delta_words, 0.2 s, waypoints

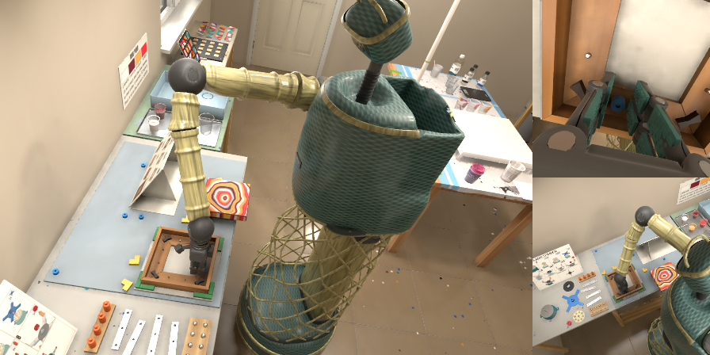R -56 1215 767, 0 100 0, 9 0 100, 29. Base. Camera 2067, 11 68 72, 99 -16 0

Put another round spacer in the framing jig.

R up 2 open 5 B500500500
